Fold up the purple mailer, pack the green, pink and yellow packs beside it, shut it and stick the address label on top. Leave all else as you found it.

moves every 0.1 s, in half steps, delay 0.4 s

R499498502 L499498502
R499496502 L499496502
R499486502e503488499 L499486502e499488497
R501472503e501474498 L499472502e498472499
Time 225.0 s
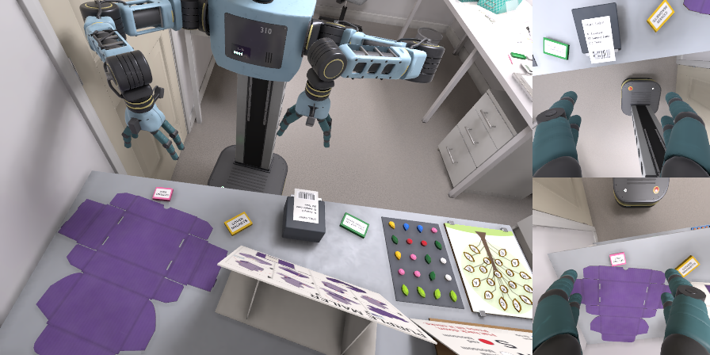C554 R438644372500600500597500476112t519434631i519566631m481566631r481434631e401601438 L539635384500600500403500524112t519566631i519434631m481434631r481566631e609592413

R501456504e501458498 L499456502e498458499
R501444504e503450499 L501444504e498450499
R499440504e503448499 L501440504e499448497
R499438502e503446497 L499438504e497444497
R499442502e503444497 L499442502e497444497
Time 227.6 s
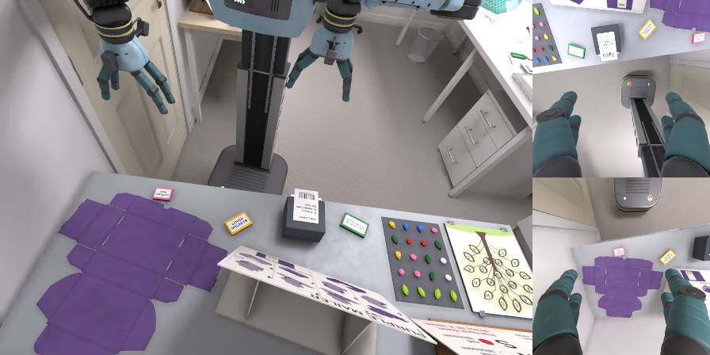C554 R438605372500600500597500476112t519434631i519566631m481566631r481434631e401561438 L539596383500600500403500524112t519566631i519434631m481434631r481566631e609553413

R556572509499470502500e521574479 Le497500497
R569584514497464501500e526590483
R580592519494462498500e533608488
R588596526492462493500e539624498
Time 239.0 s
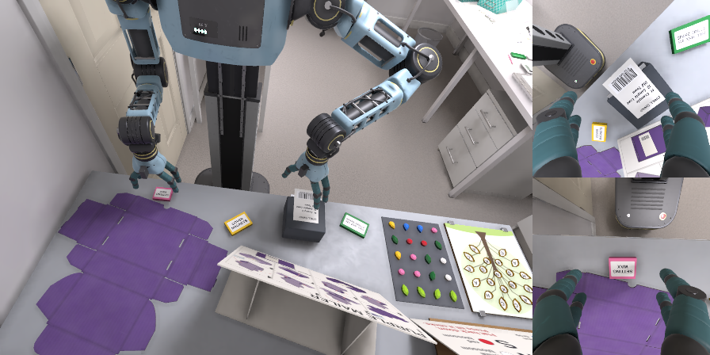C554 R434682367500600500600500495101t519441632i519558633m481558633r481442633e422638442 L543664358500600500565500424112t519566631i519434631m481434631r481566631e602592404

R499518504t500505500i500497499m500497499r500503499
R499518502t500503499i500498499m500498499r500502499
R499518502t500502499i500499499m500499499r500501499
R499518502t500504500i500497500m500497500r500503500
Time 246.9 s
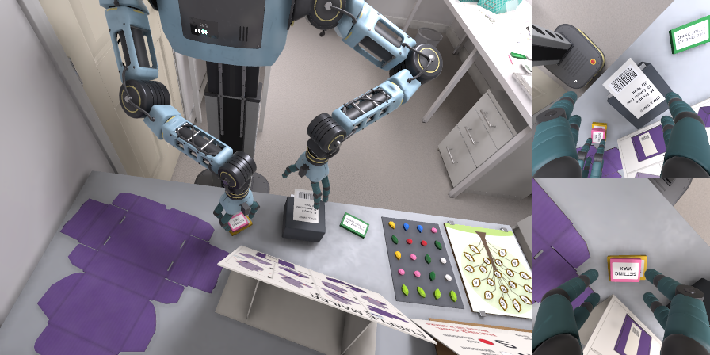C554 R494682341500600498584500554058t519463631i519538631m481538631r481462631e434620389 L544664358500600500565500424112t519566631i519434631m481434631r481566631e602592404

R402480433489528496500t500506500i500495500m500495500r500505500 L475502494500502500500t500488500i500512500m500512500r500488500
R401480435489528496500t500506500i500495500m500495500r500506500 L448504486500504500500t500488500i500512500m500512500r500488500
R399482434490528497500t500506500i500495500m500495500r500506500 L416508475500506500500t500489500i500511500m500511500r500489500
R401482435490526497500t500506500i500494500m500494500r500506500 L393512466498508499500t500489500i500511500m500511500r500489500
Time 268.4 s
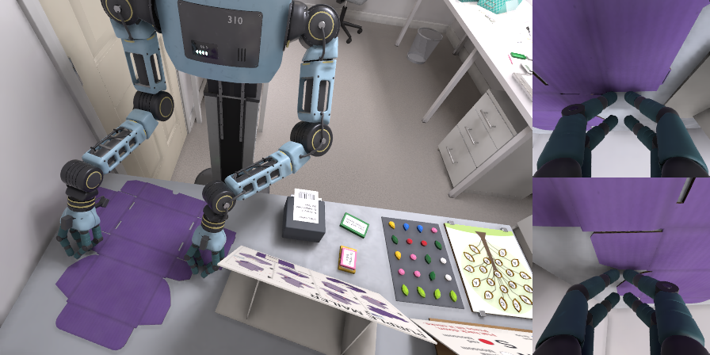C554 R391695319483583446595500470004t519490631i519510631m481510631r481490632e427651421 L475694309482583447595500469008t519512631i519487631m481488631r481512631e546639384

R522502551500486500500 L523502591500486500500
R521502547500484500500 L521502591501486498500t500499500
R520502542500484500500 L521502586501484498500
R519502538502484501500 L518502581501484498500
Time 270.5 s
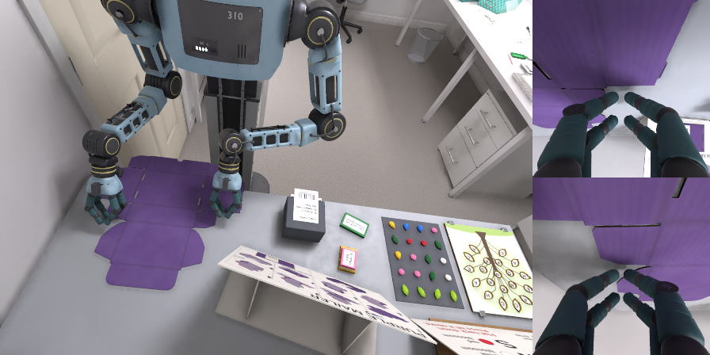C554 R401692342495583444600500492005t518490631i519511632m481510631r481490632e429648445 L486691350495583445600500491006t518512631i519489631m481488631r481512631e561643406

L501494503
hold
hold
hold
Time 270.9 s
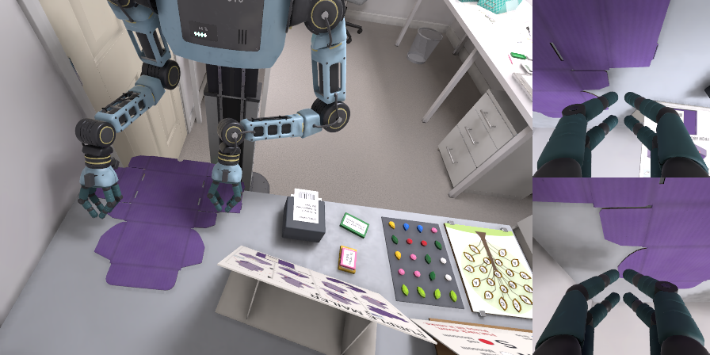C554 R401682342495583444600500492004t518490631i519510631m481510631r481490632e429639445 L486682350495583445600500491007t518512631i519488631m481488631r481512631e560634406

B492500500
B477500500
R502496507 B464500500
B460500500
B467500500
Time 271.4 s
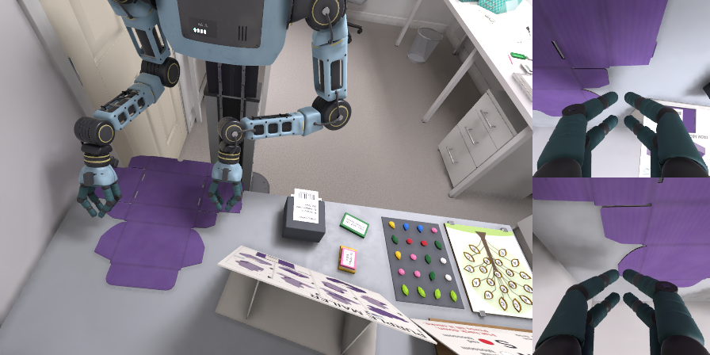C554 R401682342495583444600500492004t518490631i519510631m481510631r481490632e429637445 L486681350495583445600500491007t518512631i519488631m481488631r481512631e561633406

B482500500
hold
hold
hold
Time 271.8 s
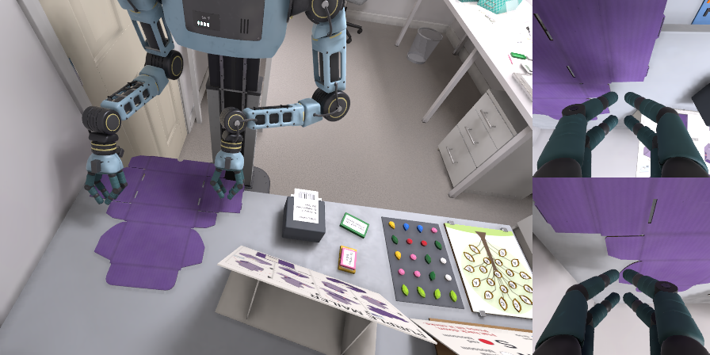C554 R402681355495583444600500492004t518490631i519510631m481510631r481490632e430637458 L487681364495583444600500491007t518512631i519488631m481488631r481512631e562633419

hold
hold
hold
hold
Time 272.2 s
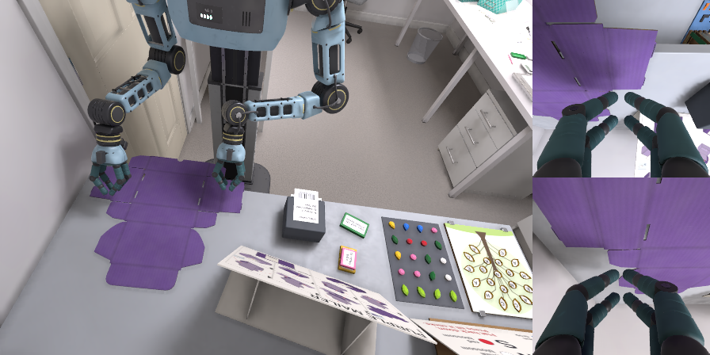C554 R403682359495583444600500492004t518490631i519510631m481510631r481490632e431638462 L487681367495583445600500491007t518512631i519488631m481488631r481512631e562633423

hold
R500500500 L500500500e496504513
L499498504e484516545
Le467524578
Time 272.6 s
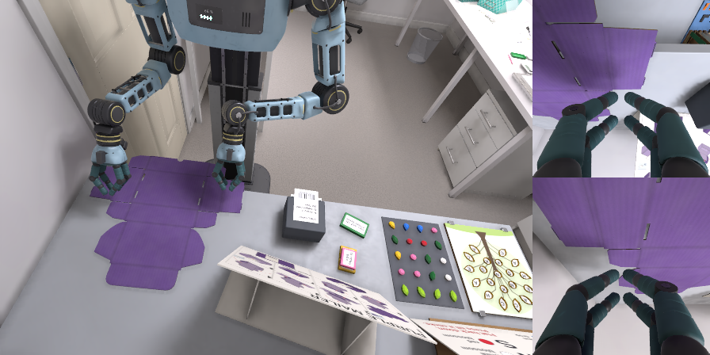C554 R403681360495583444600500492004t518490631i519510631m481510631r481490632e431637462 L487681368495583444600500491007t518512631i519488631m481488631r481512631e562633423

Le452526598
Le441522607
Le430514608
Rt500495500i500505500m500505500r500494500 Lt500507500i500494500m500494500r500506500e425506602
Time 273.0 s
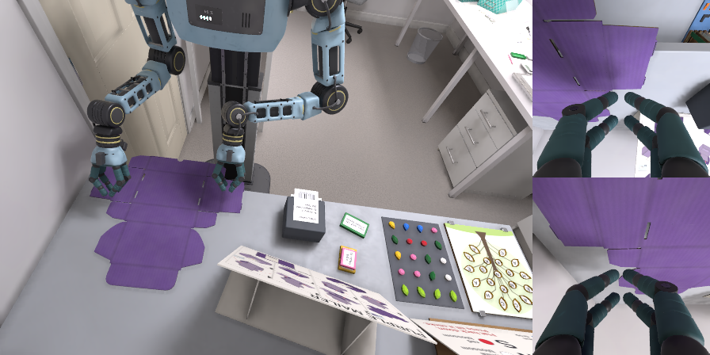C554 R403682359495583444600500492004t518490631i519510631m481510631r481490632e431637462 L487681367495583445600500491007t518512631i519488631m481488631r481512631e561634426

R503500499502494501500t500483500i500517500m500517500r500483500 L501502511495504494500t500509500i500491500m500491500r500509500e447498573
R506502495505488504500t500483500i500518500m500517500r500482500 L495504522494512487500e476496543
R512504489511480506500 L490506532492522481500e500496521
R516506484515474507500r500493499 L485508541489528475500
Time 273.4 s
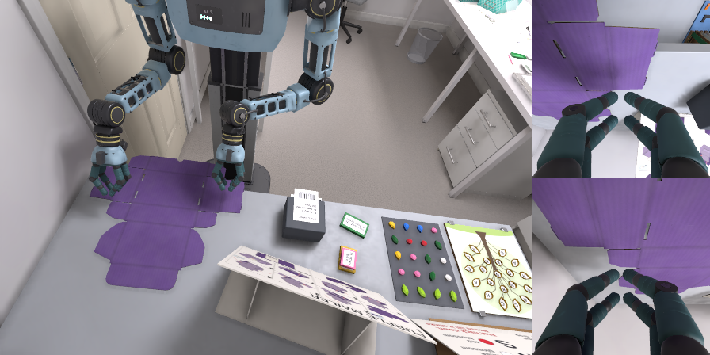C554 R403682359495583444600500492004t518490631i519510631m481510631r481490632e431637462 L487681368494583445600500491007t518512631i519488631m481488631r481512631e552638442

R516508482517470507500 L482510549488532473500
R516508482516468509500 L479510552488534471500
R516508482516468509500m500501500 L479508552488536471500
R516508484516468509500 L479508552488536471500
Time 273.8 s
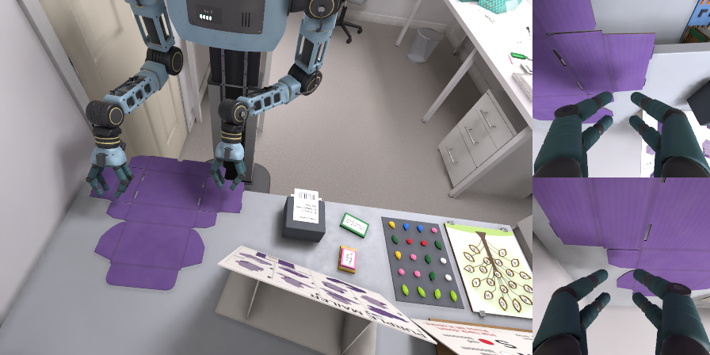C554 R403682358497584446600502497036t518474632i519525632m481525631r481475632e429638460 L486682370496582443599494485024t518520631i519480631m481480631r481520631e546638452

R516508482517468507500 L482508551488534471500
R516506482517466507500 L482510551488534471500
R516506482517466507500 L482510551488534471500
R516508482517468507500 L482510551488536471500
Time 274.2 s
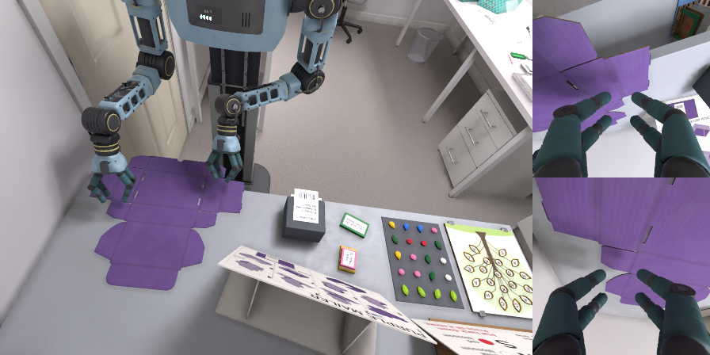C554 R406684355501589455599507516040t518472631i519528631m481528631r481472631e423638454 L483683378498579438591476467025t518521631i519479631m481479631r481521631e548637454

R516508482515468507500e485494453 L482510551488536471500
R519508481515468507500 L482510551488534471500
R519506481516468509500 L482510551488534471500
R516506482516468509500 L480510550486534470500
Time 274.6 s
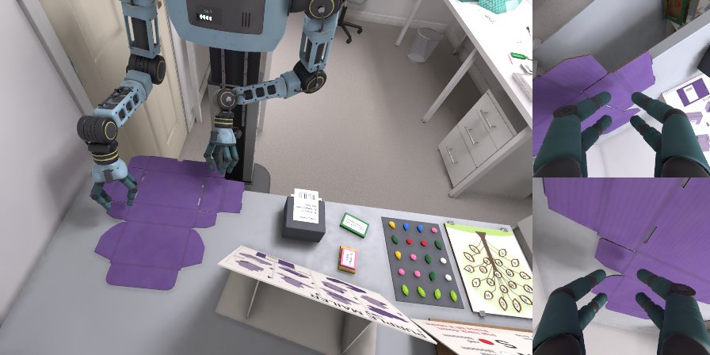C554 R409686352505593464593509536040t518472631i519528631m481528631r481472631e417638447 L479685387498574433577459452025t518521631i519479631m481479631r481521631e550637454

R516508482516468509500 L477516547484532470500
R518508483517468507500 L471524545483530469500
R518508483517468507500 L466532542481528469500
R518506483516468509500 L461536538479526468500
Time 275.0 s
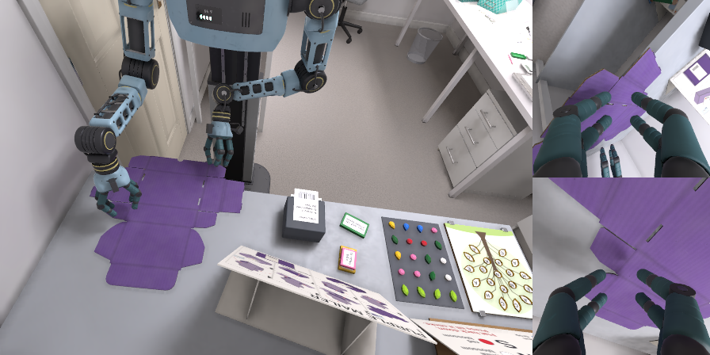C554 R412687349506596474584509553040t518472631i519528631m481528631r481472631e415637439 L476686395497570429557443441025t518521631i519479631m481479631r481521631e551636455

R516508482516468509500 L459538537479524468500
R519508481514468509500 L459538535479524468500
R518508483515470507500 L460538533479524468500
R516510484513472506500 L462534528480522471500
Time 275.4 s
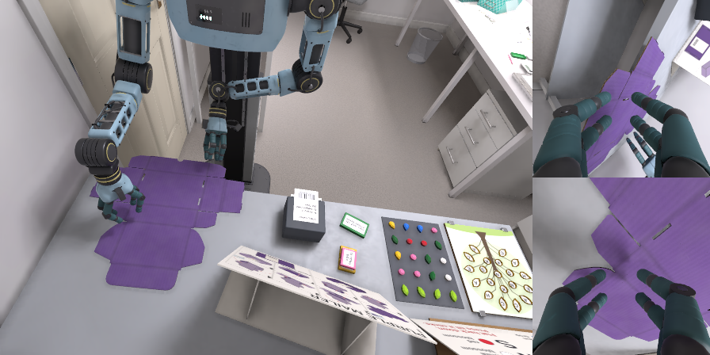C554 R415689346505599485572506569040t518472631i519528631m481528631r481472631e413634430 L471690403496563423534428439025t518521631i519479631m481479631r481521631e547637455

R512516489511480506500 L470526507486518479500
R508524494505488504500 L481516486492512487500
R504528499 L489508469496506492500
R504526501500498500500 L495504463
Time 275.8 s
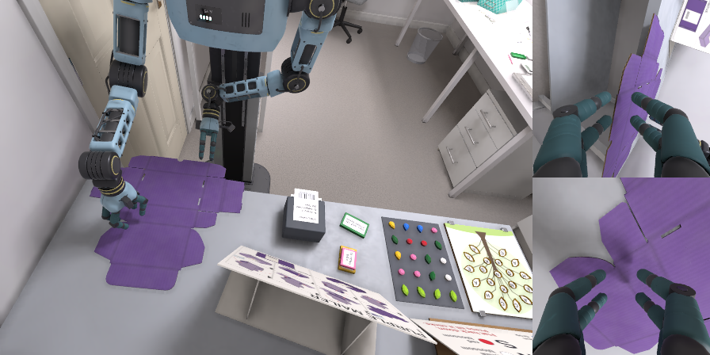C554 R418691342502600495557503582040t518472631i519528631m481528631r481472631e413631421 L464697408496553415510416447025t518521631i519479631m481479631r481521631e537637454

R503522503 L498500466
R501516503 L500498475
L501498484
L501500492
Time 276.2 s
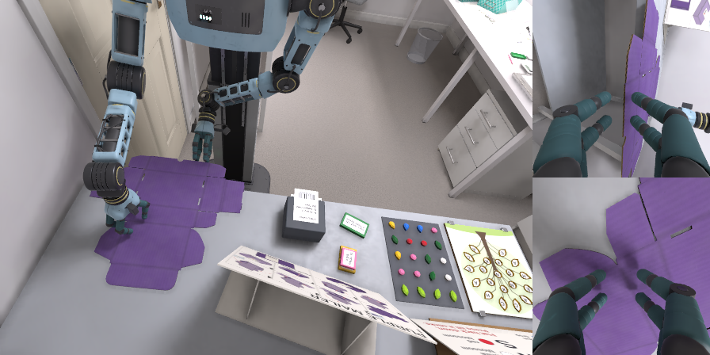C554 R419695341500600500549500587040t518472631i519528631m481528631r481472631e414628416 L459700407494547412497412453025t518521631i519479631m481479631r481521631e529637452

hold
Lt500495500i500505500m500504500r500496500
Rt500499500
Li500505500m500504500r500496500
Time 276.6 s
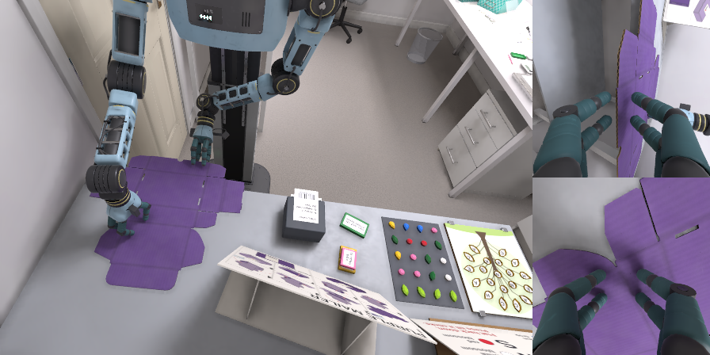C554 R419697341500600500549500587040t518472631i519528631m481528631r481472631e414628415 L459700402494547412496412453025t518521631i519479631m481479631r481521631e529637449

Lt500495500i500505500m500504500r500496500
Lt500495500i500505500m500504500r500496500
Li500505500m500504500r500496500
Lt500495500i500505500m500504500r500496500
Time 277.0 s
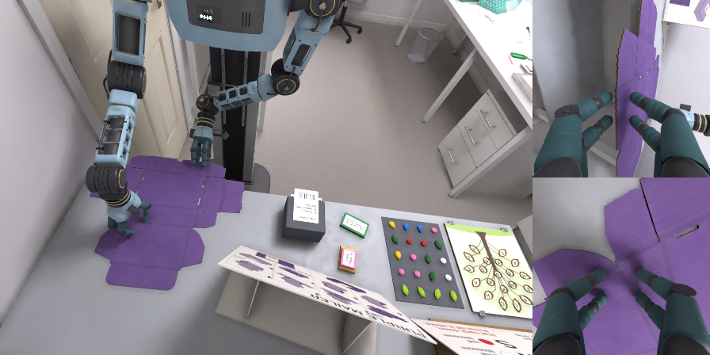C554 R419697341500600500549500587040t518472631i519528631m481528631r481472631e414628415 L459700402494547412497412453019t518517631i519482631m481481631r481519631e529637449

Lt500495500i500505500m500504500r500496500
Li500505500m500504500r500496500
Lt500501500i500505500m500504500r500496500
Rt501499500 Li500500499m500504500r500496500
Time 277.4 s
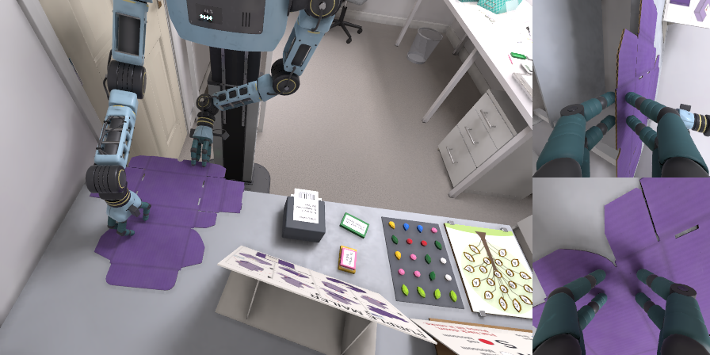C554 R419697341500600500549500587040t518472631i519528631m481528631r481472631e414628415 L459700402494547412497412453009t518512631i519487631m481486631r481514631e529637449

Rr500500501 Li500500499m500504500r500496500
Rm500501501 Lt500496499i500505498m500502499r500497499
Lt500493497i500511496m500507496r500492496
Ri500499500 Lt500490496i500515494m500512494r500488494
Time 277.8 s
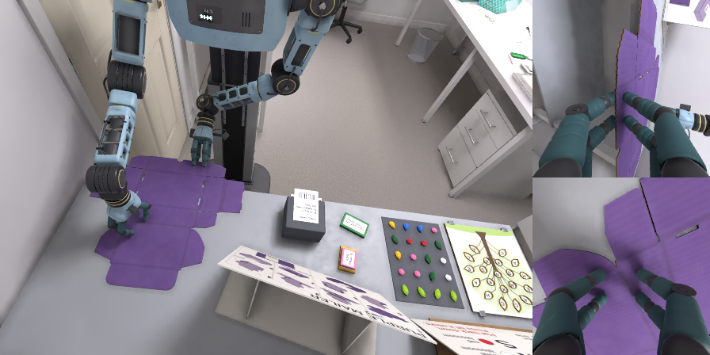C554 R419697341500600500549500587040t518472631i519528631m481528631r481472631e414628415 L459700402494547412497412453003t518510631i519491632m481490631r481510631e529637449

Rt499500500 Li500515493r500488494
L500500500
Rm500501500
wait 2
Le504502489
Le502504473
Le501504458
L500498500e501502452
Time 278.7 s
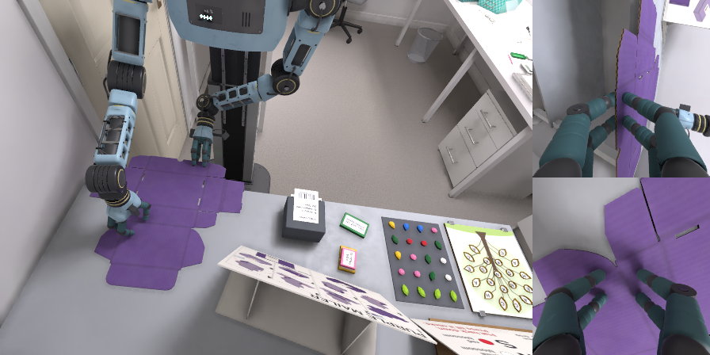C554 R419697341500600500549500587041t518471631i519528631m481528631r481472631e414628416 L459700402494547412497412453000t518508630i519492631m481492630r481508630e529637449

L501484498506500500500e513502460
L501464496511500499500
L501434490520500498500
R501510503i500498501m500501501 L500412481524500497500
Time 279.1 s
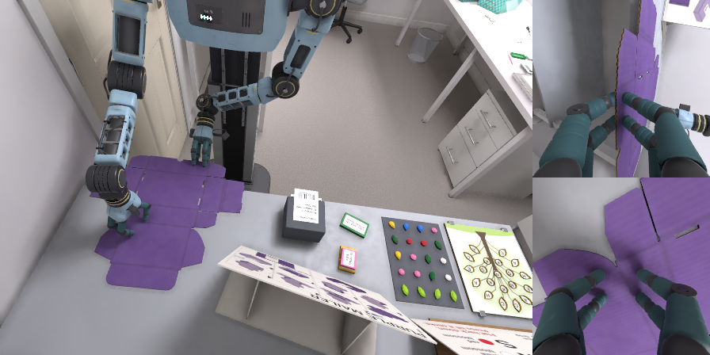C554 R419697341500600500549500587041t518471631i519528631m481528631r481472631e414628416 L459700402494547412497412453000t518508630i519492631m481492630r481508630e529637446

L497398470528500498500
L496394459528500498500
L496396446528500498500
L495402436528500498500
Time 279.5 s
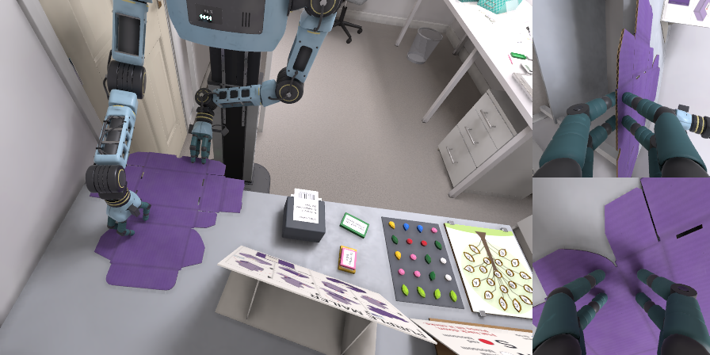C554 R419697341500600500549500587041t518471631i519528631m481528631r481472631e414628416 L459693401494553416496415447000t518508630i519493631m481492630r481508630e533638440

Rr500500499 L494410427528500498500
Rm500503500 L493416418528500496500
L491426409530500497500
Ri500500501r500501500 L491434403530500497500m500508496
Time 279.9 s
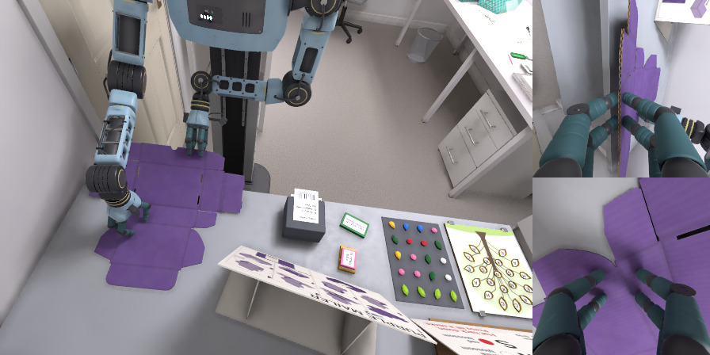C554 R419697341500600501549499587040t518471631i519528631m481527631r481471632e414628415 L459676395495568426495426433000t518508630i519493630m481493630r481508630e538638437

L491446403528500498500e454478435
L492458407525500500500e462472421
Rt500501500 L493470422519500500500e475470421
L494480441515500499500i500512495m500507498e484474438
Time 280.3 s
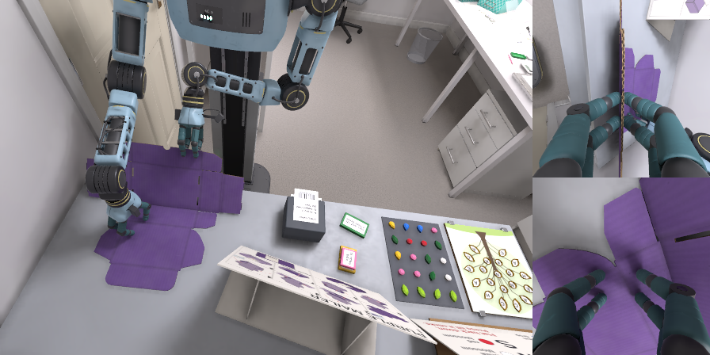C554 R419697341500600501549499587040t518472631i519527631m481527631r481471631e414628415 L458662381496580440494440421000t518508630i519494630m481493629r481508630e533637431

L497492476506500500500e495488471
L500502513496500501500e503506509
L504514547487500502500e519520538
L505522571479500502500
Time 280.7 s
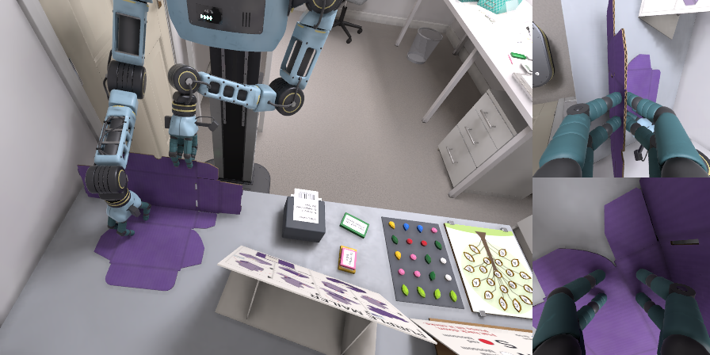C554 R419697341500600501549499587040t518472631i519528631m481528631r481472631e414628415 L457656367497588452493452413000t518508631i519494630m481494629r481508630e527633419

L506532582476500503500
R501508503t500495500i500505500m500507500r500495500 L505542583474500502500
R502492507498506499500t500484501i500518500m500519500r500483501 L506550582474500502500
R503470511498514499500t500484500i500521499m500521499r500480500 L505554577476500503500
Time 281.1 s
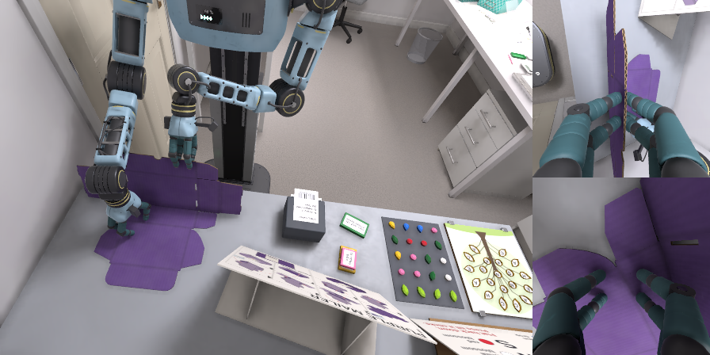C554 R419697341500600501549499587040t518472631i519528631m481529631r481472631e414628415 L457656369496587450494450414000t518508631i519494630m481494630r481508631e527633417

R504440520497524501500t500486500i500520499m500516499e502518532 L504552566479500502500
R507420530497532501500t500496499i500506499m500503499r500495499e506520540 L505546556483500501500
R514428542496538499500i500499500m500497500r500501500 L506542546485502501500
R516448547494542498500 L506542540485502501500
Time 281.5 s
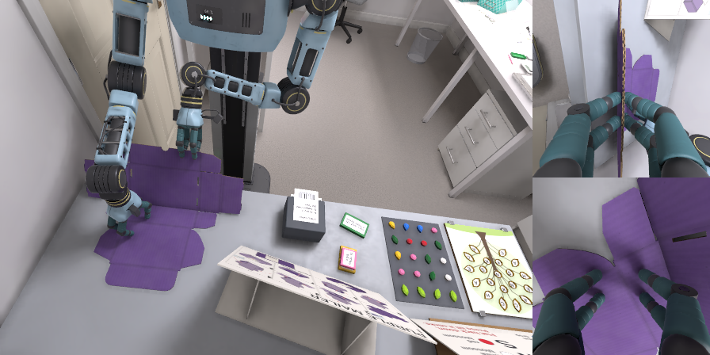C554 R419697341500600501550499587055t518464632i519535632m481538631r481465632e414628416 L458663382496578438495438422000t518508631i519494630m481493630r481508630e533636425

R517468552492544498500t500501500i500497500 L506542533487502502500
R517476552492544499500i500498500 L502544532487500502500
R515478551492544499500r500501500 L503546530487500500500
R517480552492544498500m500499500 L502546528487500500500
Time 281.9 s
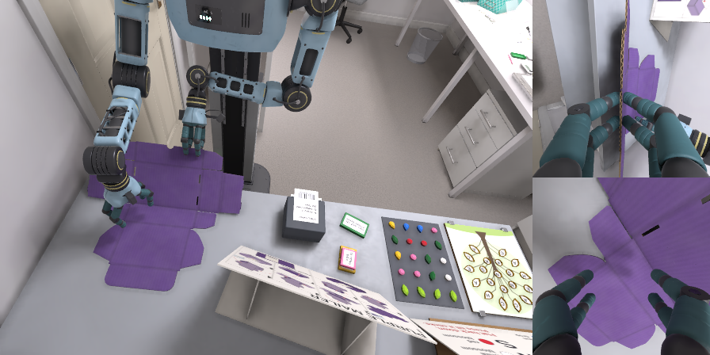C554 R421685346500600498565501576073t518456631i519546631m481546631r481455631e415632422 L458671391495571430495429429000t518508631i519494631m481493630r481508630e537638431

R517492545492546498500 L502548526487500502500
R515506538493546496500 L503548522487500502500
R515520532493546496500e539508544 L504550520485500501500
R512528527493544496500e540504540 L505550518485500500500t500492496i500514493
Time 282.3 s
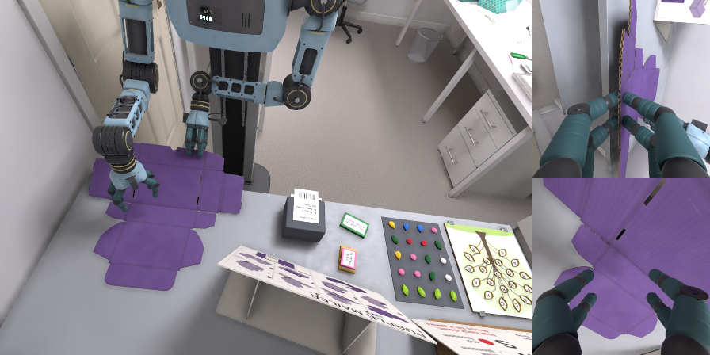C554 R423681354500600493582504556071t518457631i519544631m481544631r481457631e418636433 L458679396495565424495424436000t518508630i519493631m481493630r481508630e538638433

R514532523493544496500 L503550516487502500500
R514534523494544494500 L502550513487502502500
R514534523494544494500 L503550511489500501500
R514536523495542494500 L501546509489500501500m500509496r500491496
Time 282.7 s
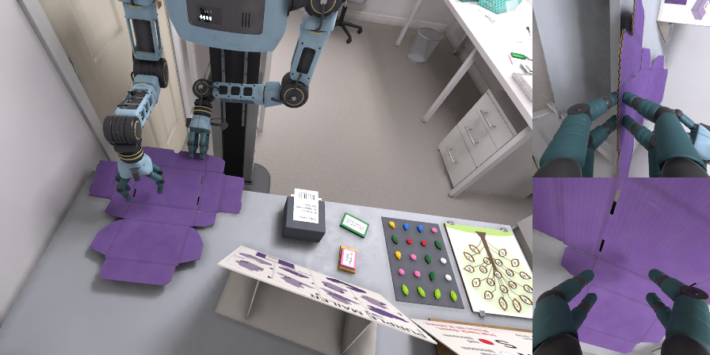C554 R426682361500599488595504532071t518457631i519544631m481543631r481457631e422638442 L459687399494558418496418443000t518508630i519493631m481492631r481507630e536638436

R511536518497532497500 L502536507492500499500
R508538513496522499500 L501528504494500500500
R504536508498512499500
R503536505 L502508501
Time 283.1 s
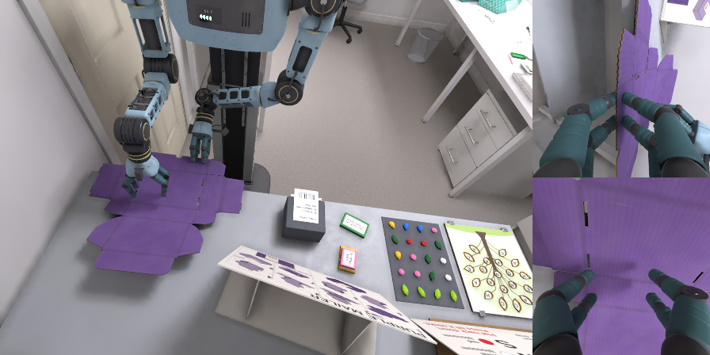C554 R428688364500599484600501506071t518457631i519544631m481543631r481457631e429638448 L459696401494550414496414450000t518507630i519493631m481492631r481507630e532638438

R501530503
R502522501
R502514501 Li500516491
hold
